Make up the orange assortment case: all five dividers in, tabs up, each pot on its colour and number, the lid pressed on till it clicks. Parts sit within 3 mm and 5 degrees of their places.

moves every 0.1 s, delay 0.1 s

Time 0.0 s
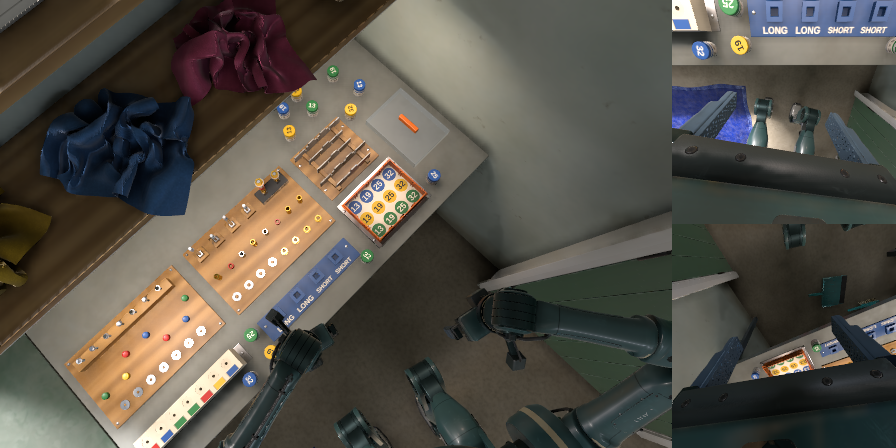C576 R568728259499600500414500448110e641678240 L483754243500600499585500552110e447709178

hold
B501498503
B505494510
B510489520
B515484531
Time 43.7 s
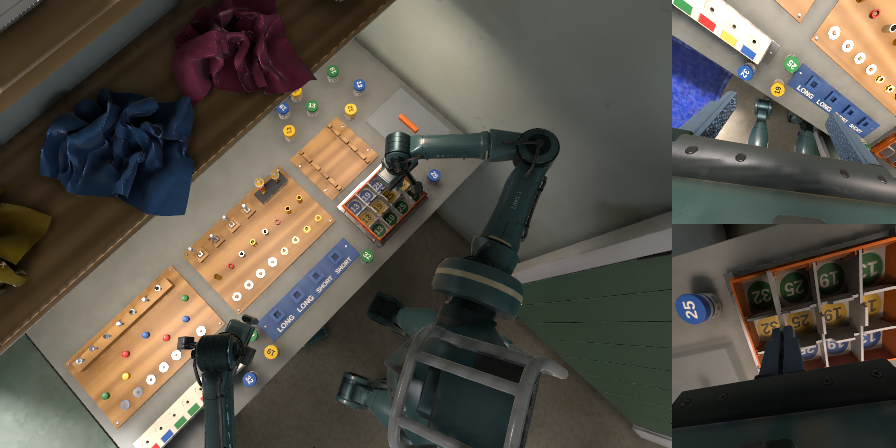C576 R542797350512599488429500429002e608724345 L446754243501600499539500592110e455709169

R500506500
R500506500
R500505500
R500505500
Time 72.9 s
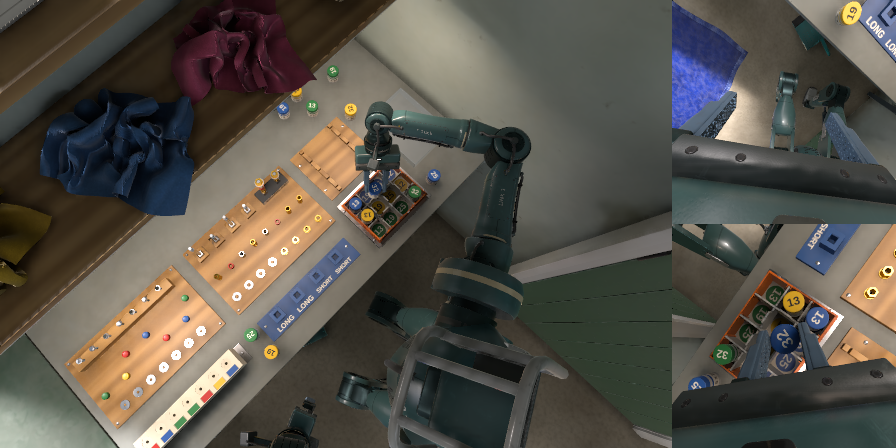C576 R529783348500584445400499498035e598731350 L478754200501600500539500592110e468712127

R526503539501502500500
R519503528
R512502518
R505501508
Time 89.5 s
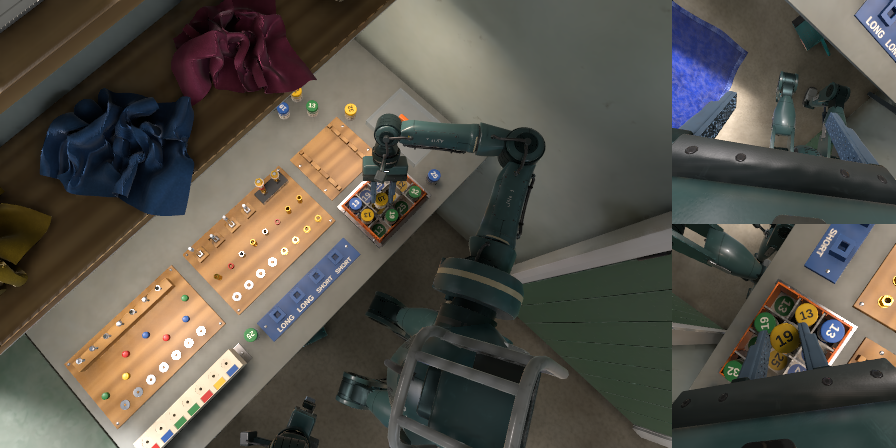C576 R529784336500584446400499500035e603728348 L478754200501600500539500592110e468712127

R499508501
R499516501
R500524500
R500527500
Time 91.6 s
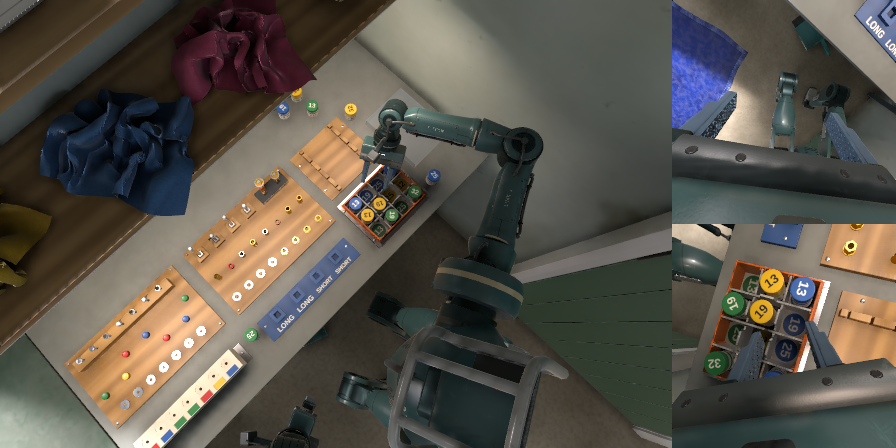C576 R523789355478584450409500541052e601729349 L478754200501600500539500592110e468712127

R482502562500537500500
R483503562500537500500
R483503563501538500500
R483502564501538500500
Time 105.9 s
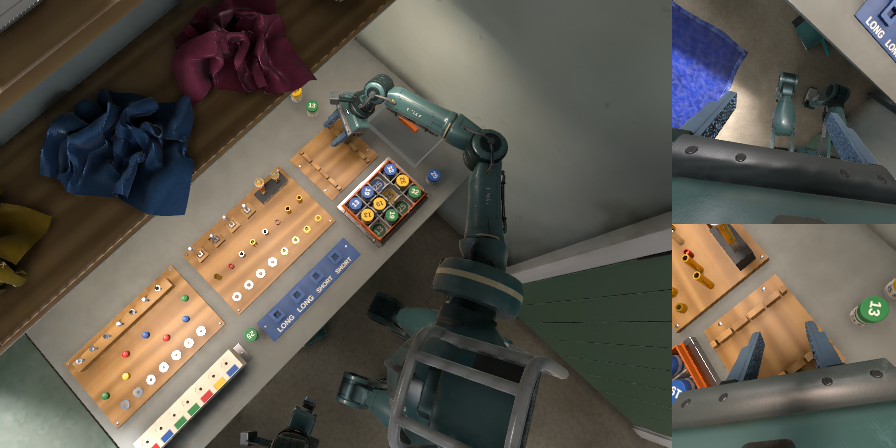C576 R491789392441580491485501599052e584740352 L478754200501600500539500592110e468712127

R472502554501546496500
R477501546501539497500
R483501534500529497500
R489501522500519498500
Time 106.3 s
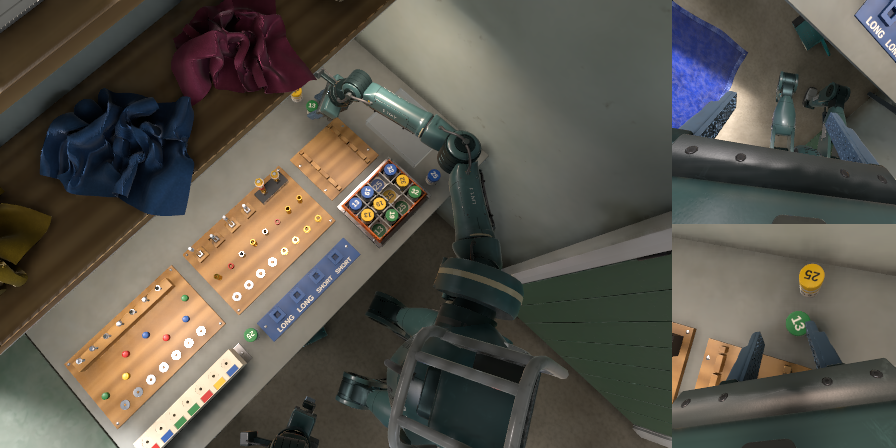C576 R481789411449583522540500592052e568742353 L478754200501600500539500592110e468712127

R494501512500511499500
hold
hold
hold
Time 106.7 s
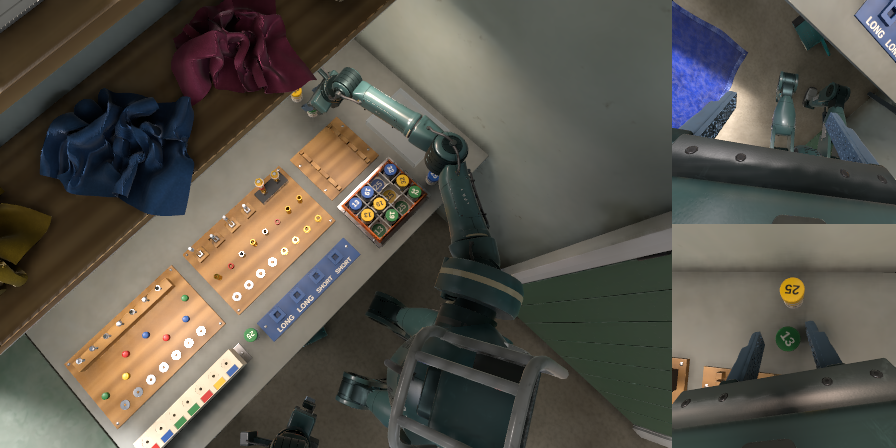C576 R479790414452584527549500587052e564742352 L478754200501600500539500592110e468712127

R500505500501500500492
R500511500
R500516500
R500518500500500499500
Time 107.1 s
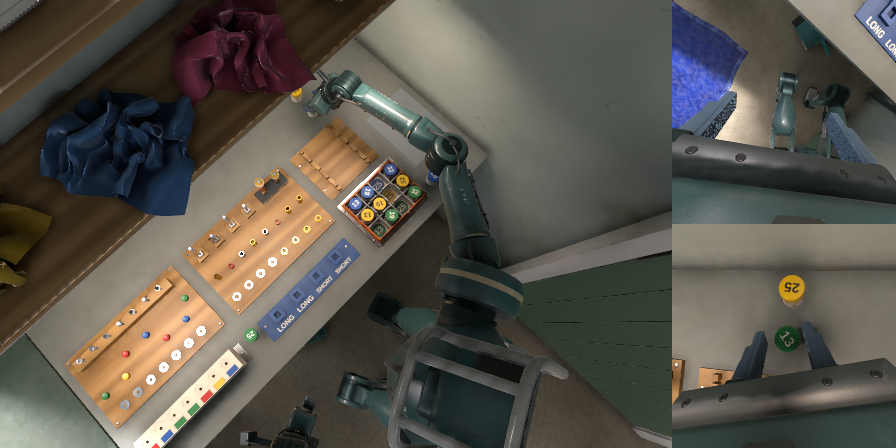C576 R479794414452583527549499587044e564743352 L478754200501600500539500592110e468712127

R500513501
R500507500500500500486
R500503500
hold
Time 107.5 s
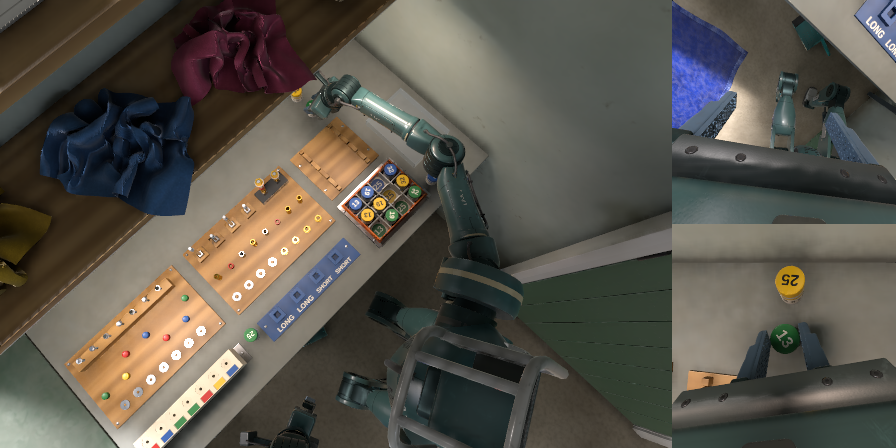C576 R479797415452584528549499587035e564745352 L478754200501600500539500592110e468712127

hold
R500500500500500500493
R500493500500500500504
R500484500
R500469499500499500500
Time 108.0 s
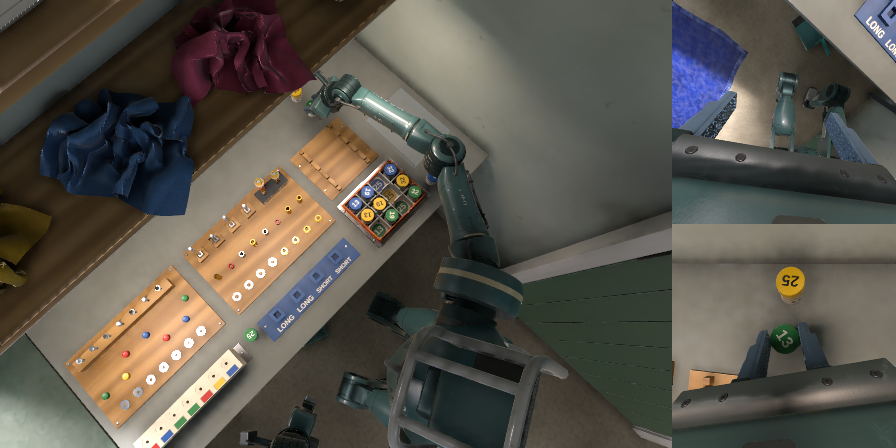C576 R479794415452584528549499587035e564744352 L478754200501600500539500592110e468712127

R502462494500497500500
R510470477500486500500
R519486458500474500500
R525497447500467500500
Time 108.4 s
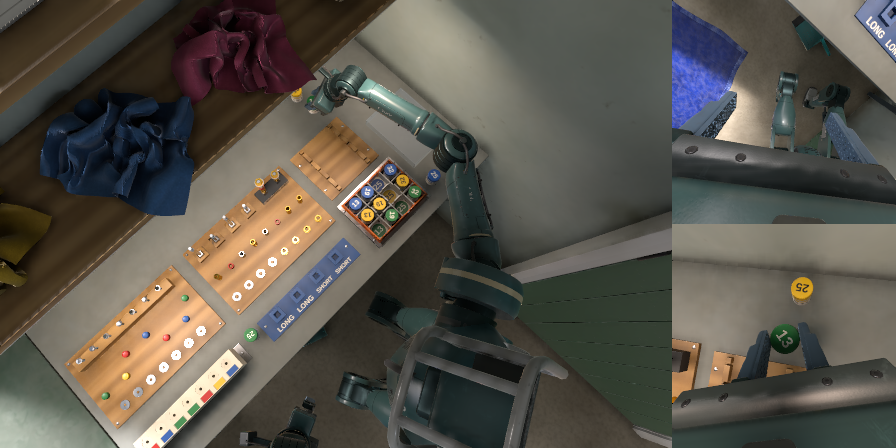C576 R483783406448584518532499595035e575739353 L478754200501600500539500592110e468712127

R527500442499464500500
R527501440499463499500
R528501440500463499500
R529501440500463500500
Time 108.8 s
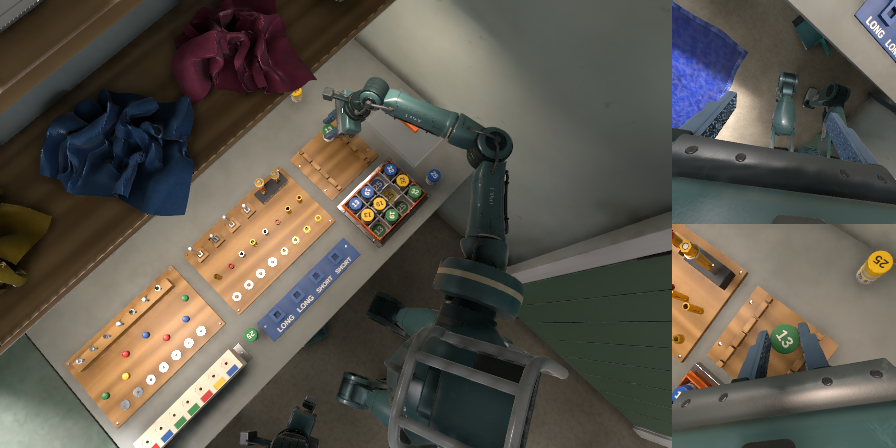C576 R495783381447584491480498598035e591735352 L478754200501600500539500592110e468712127

R530501441499463500500
R530501441499463500500
R531501442499464499500
R532501441499463499500
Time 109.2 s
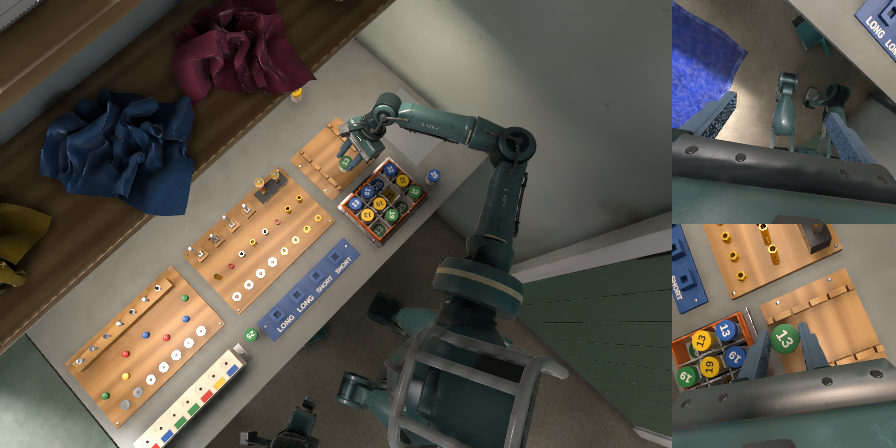C576 R507783357459584465434499575035e601729349 L478754200501600500539500592110e468712127

R532501442499463500500
R532501443499463500500
R532501444499464499500
R529500450500467499500
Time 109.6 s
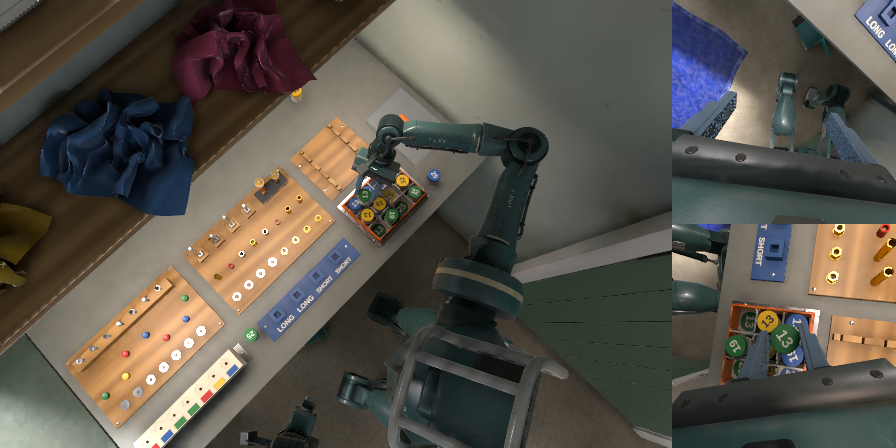C576 R521784333483584449405499531035e604727347 L478754200501600500539500592110e468712127

R525500459500472500500
R518500471499480500500
R511500482499488500500
R505500491
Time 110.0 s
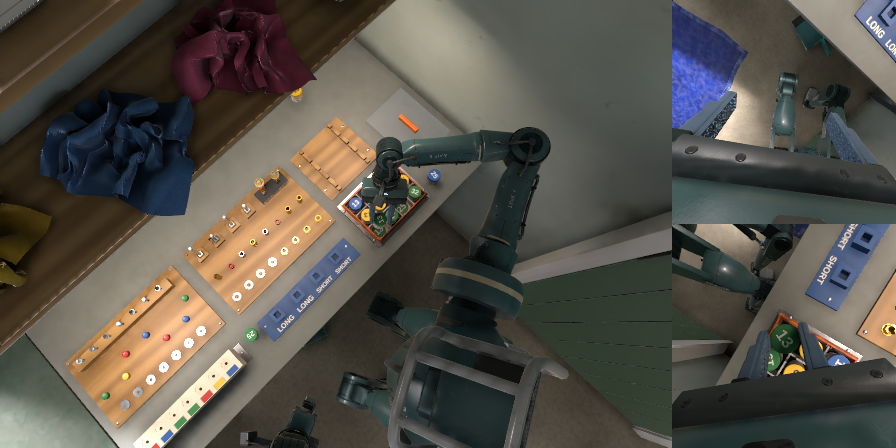C576 R529783320499584446400499501035e604726347 L478754200501600500539500592110e468712127

hold
hold
hold
R500508500
R500517500
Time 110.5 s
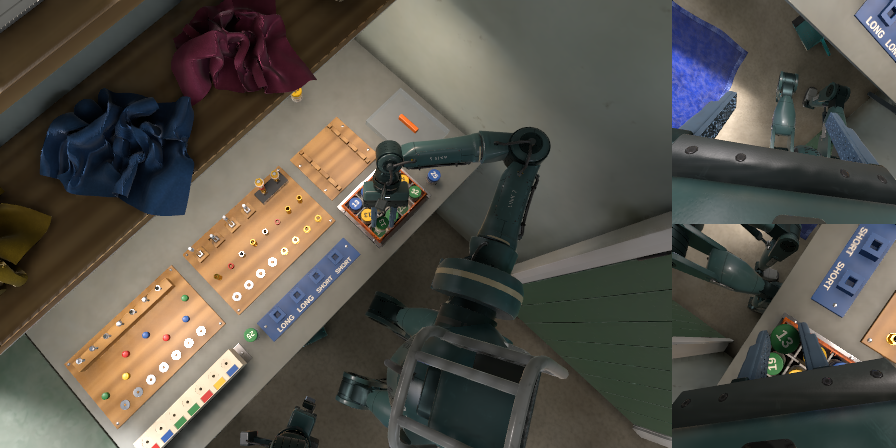C576 R529784319499584446400499500035e604726347 L478754200501600500539500592110e468712127

R500524500
R499527500
R500522500
R500515500
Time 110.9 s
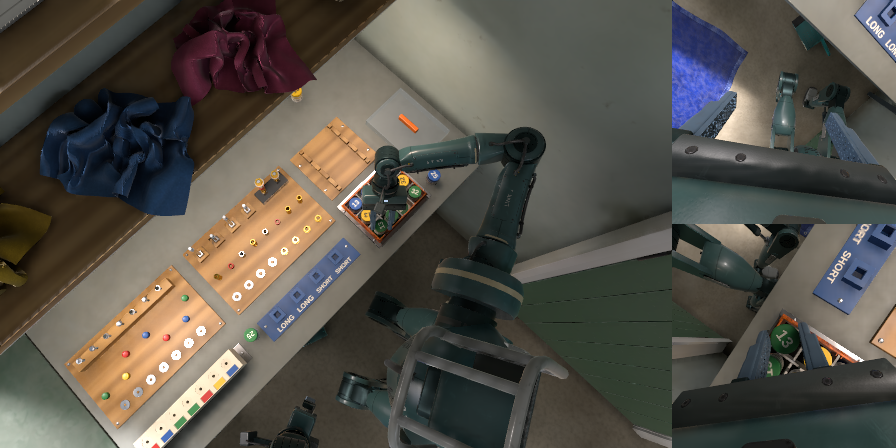C576 R529794319499584446400499500035e602728348 L478754200501600500539500592110e468712127

hold
R500502500
hold
hold
R500501500500500500510
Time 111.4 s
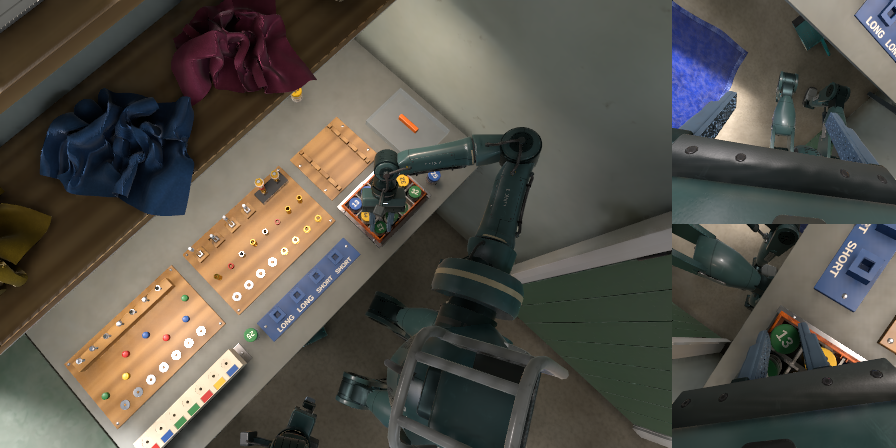C576 R529796319499584446400499500035e602729348 L478754200501600500539500592110e468712127

R500501500500499500509
hold
R500499500500500500500
R500493500
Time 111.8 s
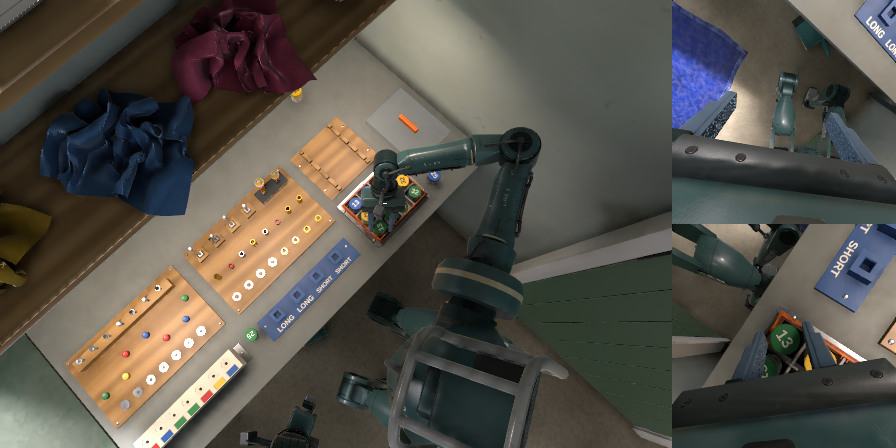C576 R529797319500584446400499499044e602729348 L478754200501600500539500592110e468712127

R500482500
R491477494500501500508
R477482481500502500500
R464491470500503499500
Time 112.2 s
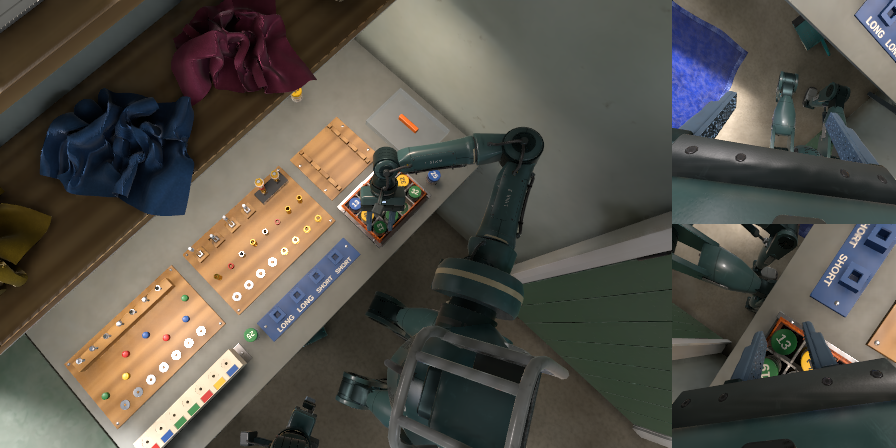C576 R525789315499584446400499501052e600730349 L478754200501600500539500592110e468712127

R456497464500503500500e457527511
R453501462500504500500
R453501461500504500500
R454502461499504500500
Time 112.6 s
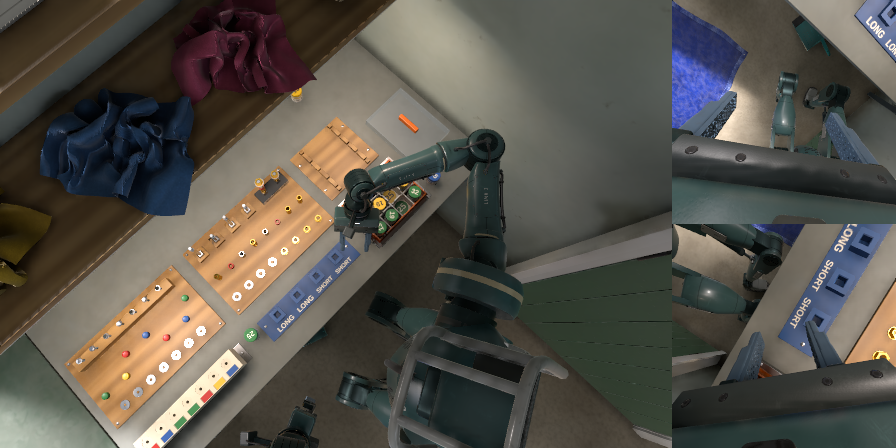C576 R505788300497584446400500506052e579742353 L478754200501600500539500592110e468712127

R453501461500504501500
R452501461500504501500
R452501461500504500500
R452501462500505500500e445509482
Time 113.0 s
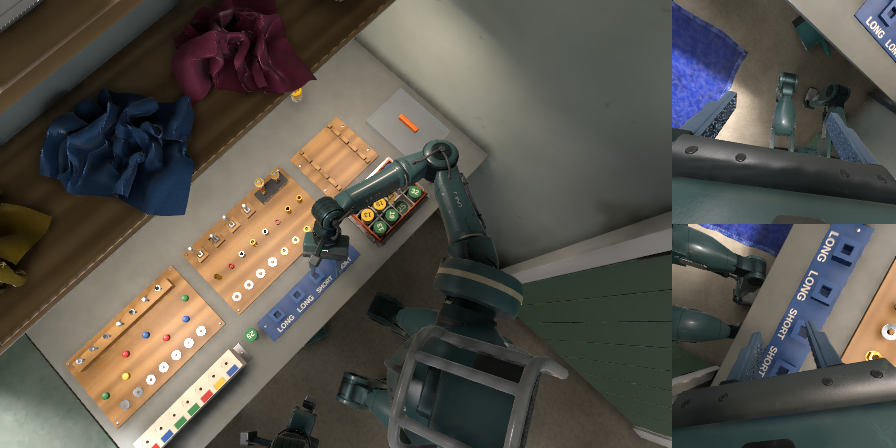C576 R485789283494584447401500511052e555750349 L478754200501600500539500592110e468712127

R453502462500505501500
R453501462500504501500
R453501461500504501500
R452501461500504501500
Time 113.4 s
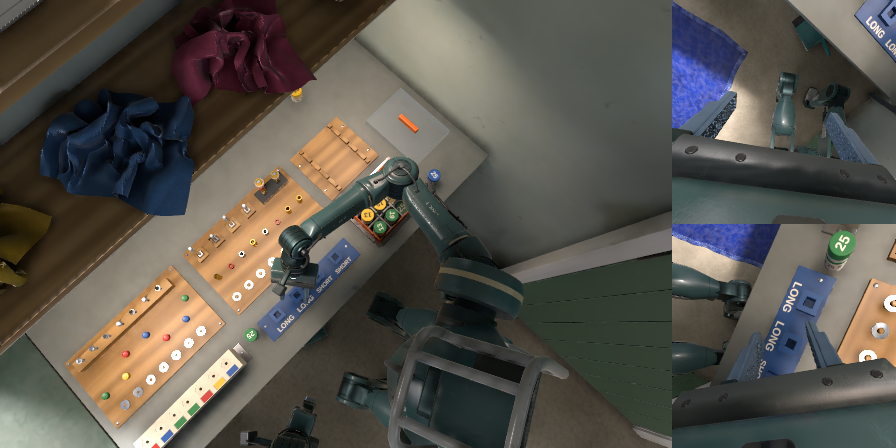C576 R465789266490584447402499517052e533753338 L478754200501600500539500592110e468712127

R453502462500504501500
R455502465500504500500
R460501469500504500500
R469501476500503501500
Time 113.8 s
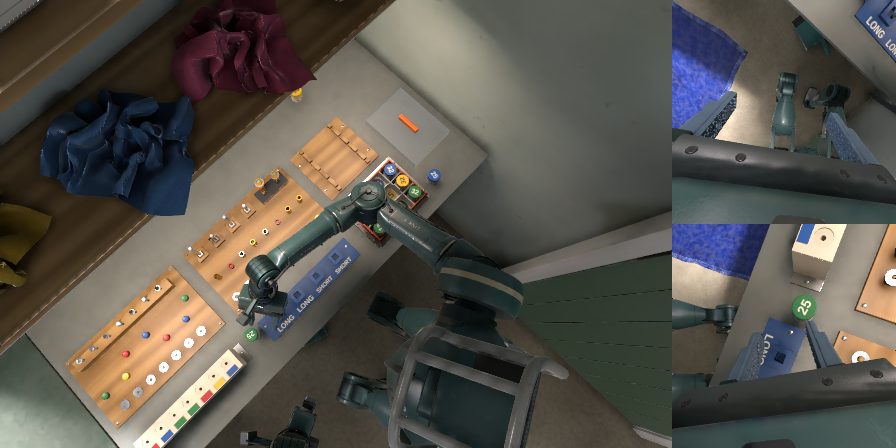C576 R447790251488585448403500523052e516752322 L478754200501600500539500592110e468712127

R479501484499502501500
R488501492
hold
hold
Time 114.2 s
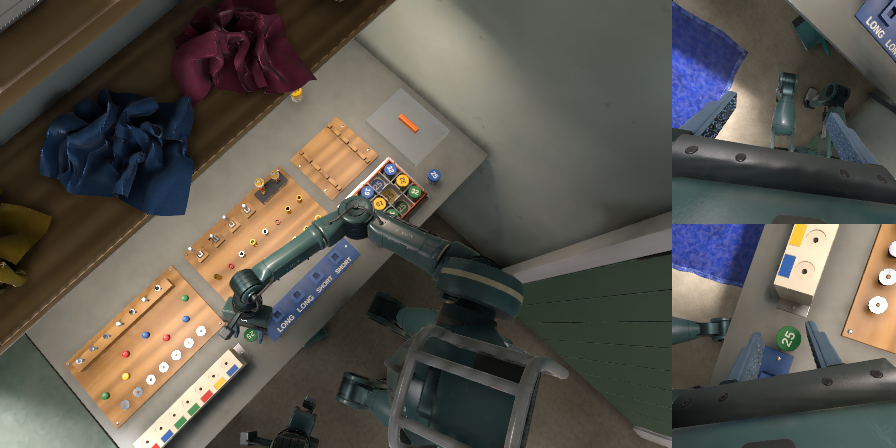C576 R441790246486584448403499524052e511752316 L478754200501600500539500592110e468712127

hold
R500500501500501500500
R500501501500501500492
R500505500
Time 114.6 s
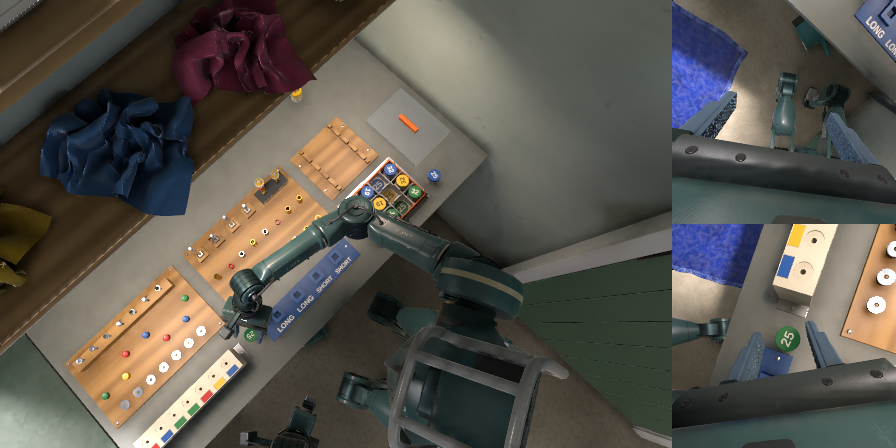C576 R441790246486584448403499525047e512752317 L478754200501600500539500592110e468712127

R500510500
R500515500
R500518500
R500514500
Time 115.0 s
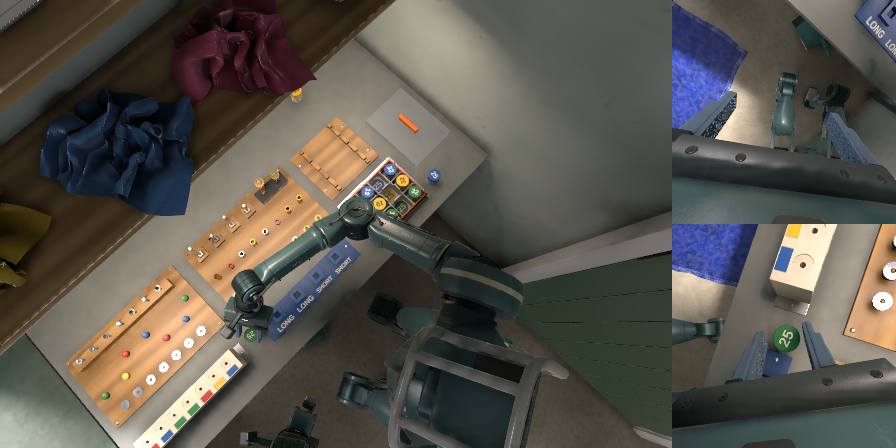C576 R441796246486584448403499525044e512755316 L478754200501600500539500592110e468712127

R500507500501500500486
hold
R500500500
hold
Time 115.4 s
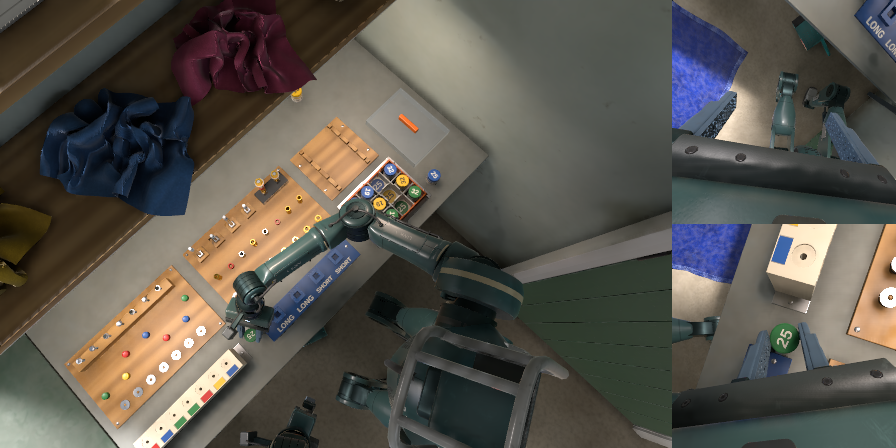C576 R441797246486584448403499525035e512755316 L478754200501600500539500592110e468712127

R500499500
R500492500500500500493
R500483500500500500504
R500469500
R503461502
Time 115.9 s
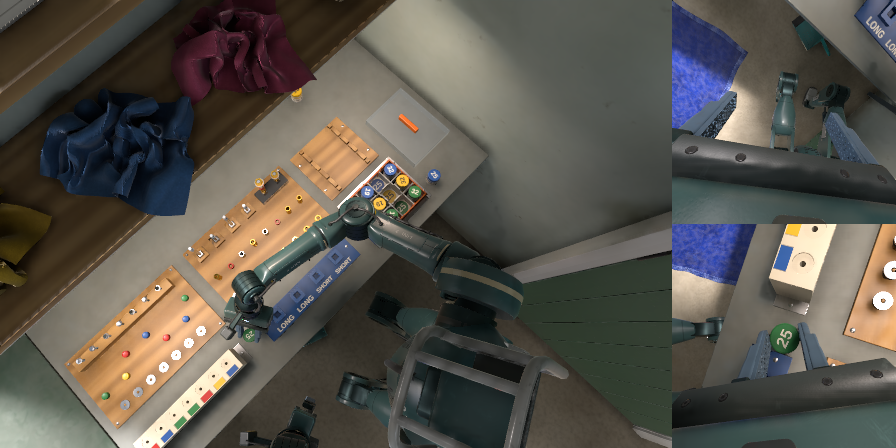C576 R441791246486584448403499525035e512752317 L478754200501600500539500592110e468712127

R515468513500499500500
R529483525499497500500
R540494535499497500500
R544499537500497500500
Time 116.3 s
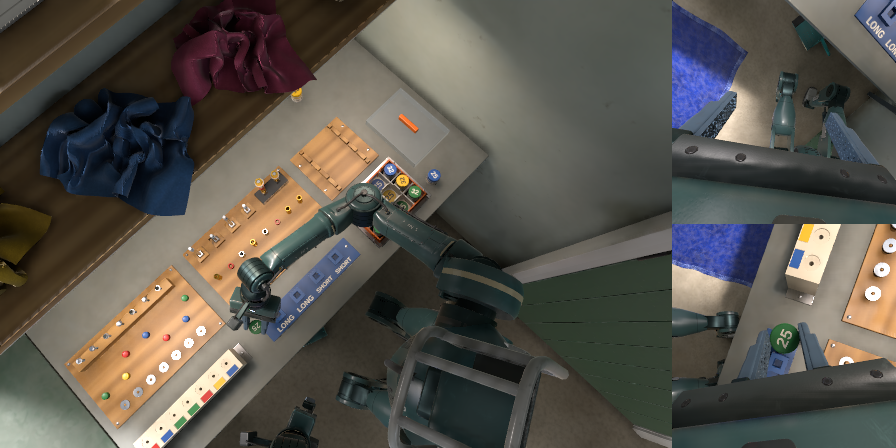C576 R451781255486584448403498523035e519749328 L478754200501600500539500592110e468712127

R547501539500496499500
R547502539500496499500
R547501539500496500500
R547502539500496500500
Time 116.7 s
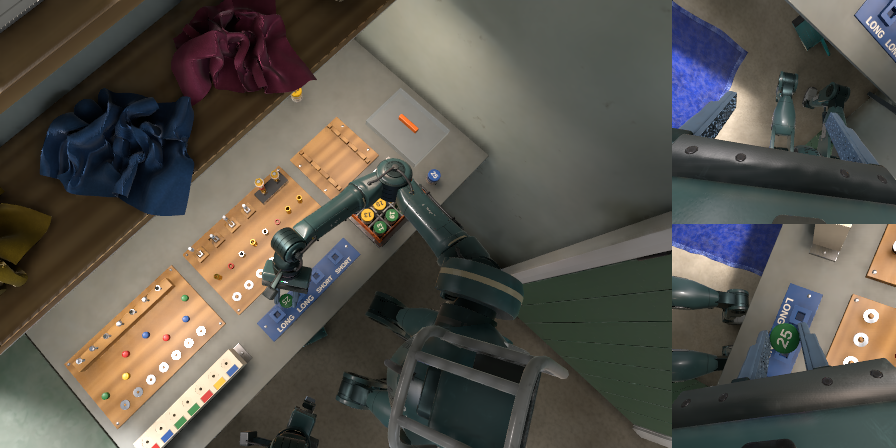C576 R471782272489584447402498518035e539750342 L478754200501600500539500592110e468712127

R547501540500497499500
R547502539500497499500
R547501539500496499500
R547501539500496500500
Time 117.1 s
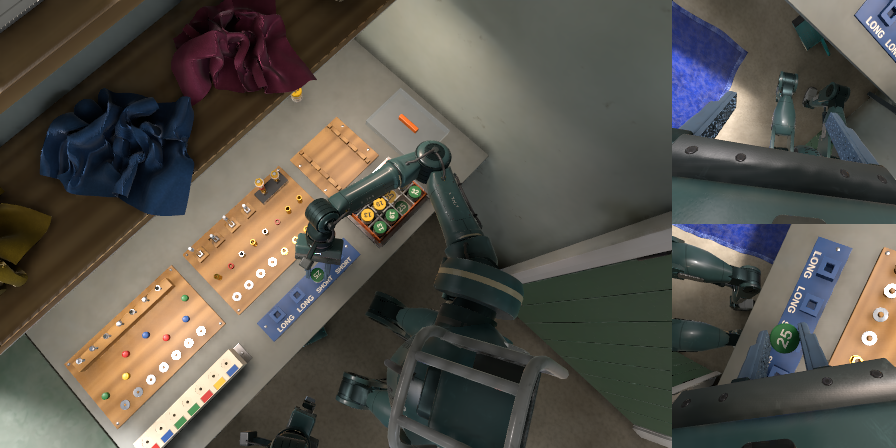C576 R491782288492584447401499514035e562747351 L478754200501600500539500592110e468712127

R546501539500496500500
R546502539500497499500
R546502539500497499500
R547501540500496500500
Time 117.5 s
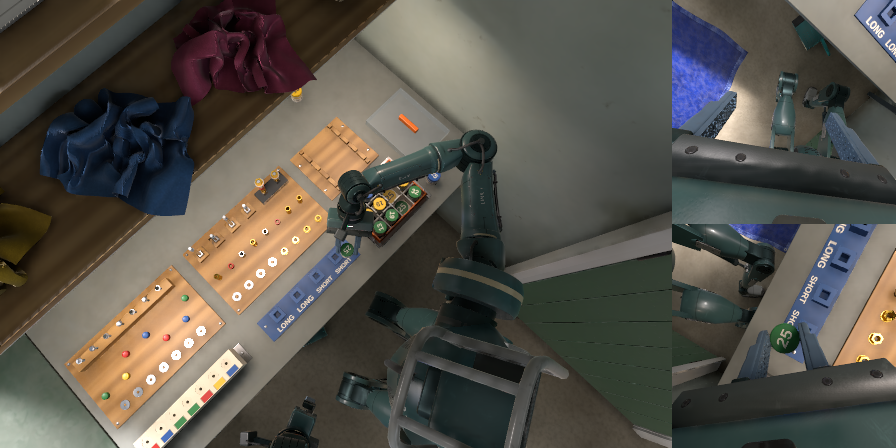C576 R510783305494584446400499509035e587738352 L478754200501600500539500592110e468712127

R546500539500496500500
R546500539500497499500
R546501539500497499500e538475485
R545501538500497500500e533478483
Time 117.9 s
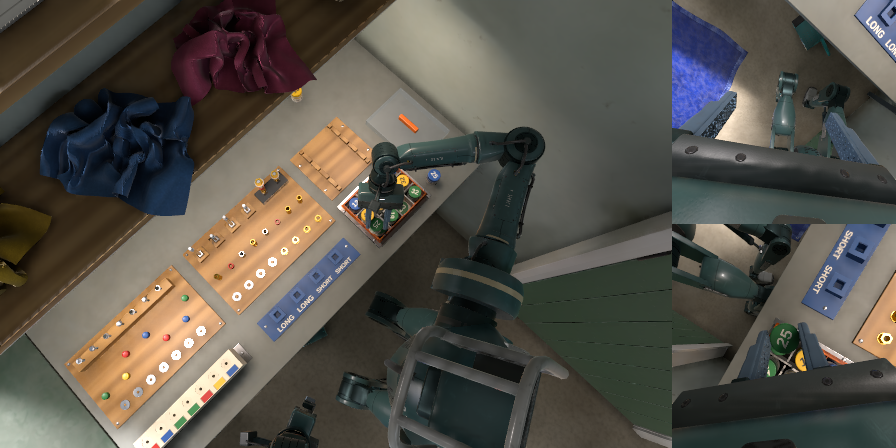C576 R530783322497584446400499504035e606725347 L478754200501600500539500592110e468712127

R541501534500497500500
R535501529500497499500
R524501521
R515500513500498500500
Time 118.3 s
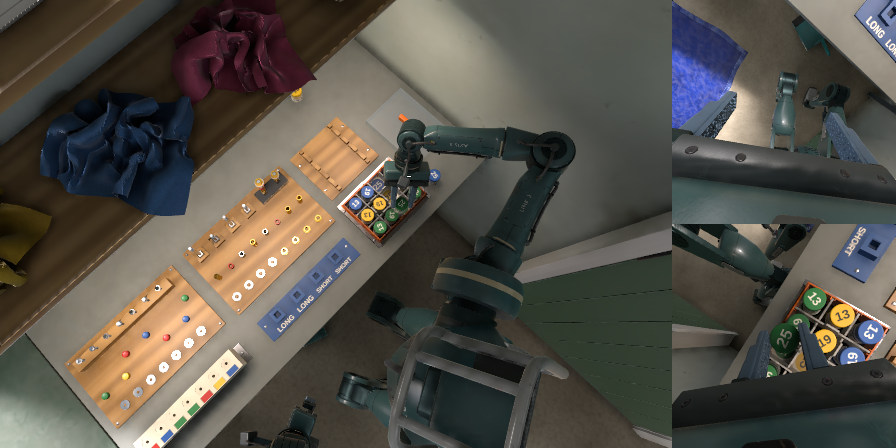C576 R545784334499584446400499501035e615719341 L478754200501600500539500592110e468712127

R507500506
hold
hold
hold
R499507500
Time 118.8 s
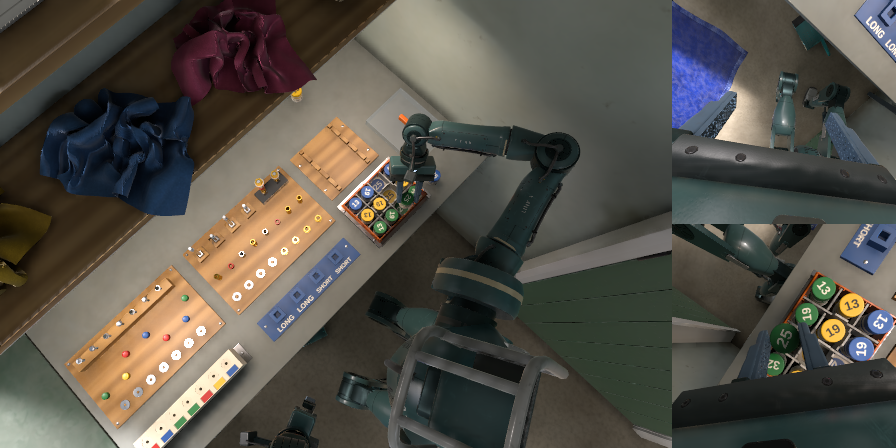C576 R547784336500584446400499500035e616718340 L478754200501600500539500592110e468712127

R499516501
R499524501
R499528500
R500523500
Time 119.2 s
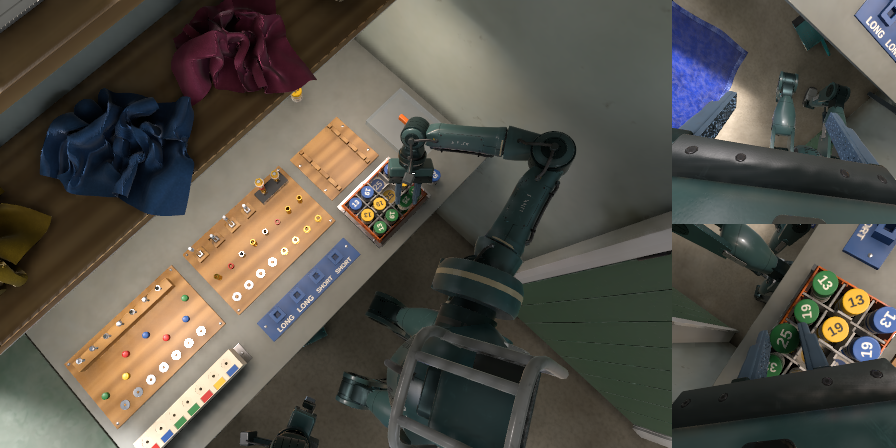C576 R546791336500584445400499499035e613720342 L478754200501600500539500592110e468712127

R500515500
R500507500
hold
hold
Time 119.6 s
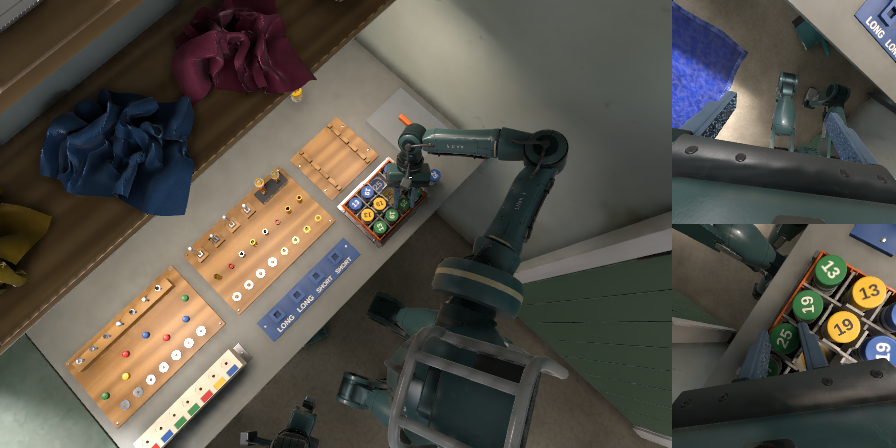C576 R546797336500584446400499500035e612721343 L478754200501600500539500592110e468712127

hold
R500500500500500500510
hold
hold
hold
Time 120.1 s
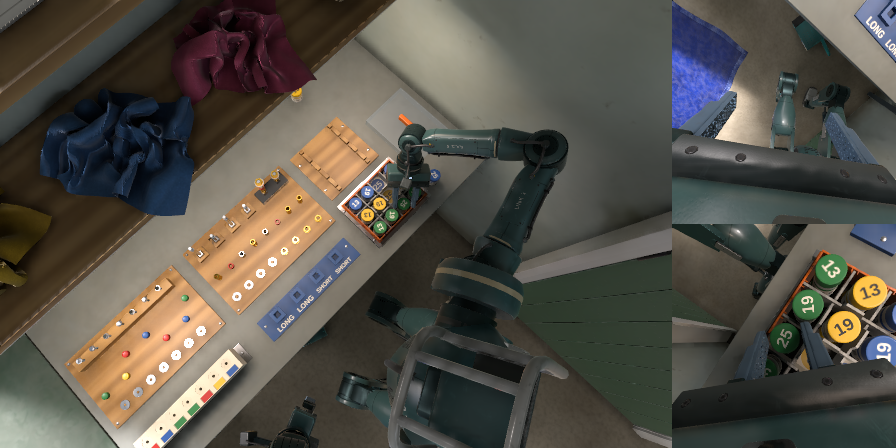C576 R546797336500584446400499499045e612721343 L478754200501600500539500592110e468712127

R500494500
R500483500
R506479506500504500507
R517483516500512500500
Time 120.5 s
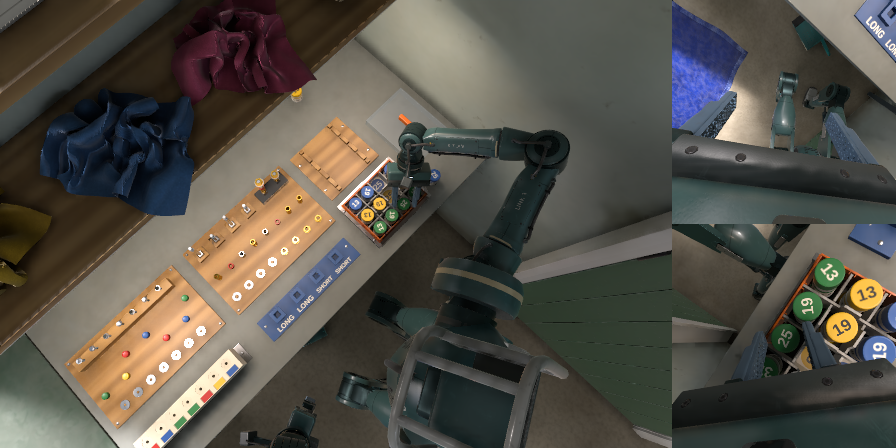C576 R546792336499584446400499500045e614719341 L478754200501600500539500592110e468712127

R529491527500519500500
R536497534500524500500
R536502535500524500500
R533503531500522500500e515493485
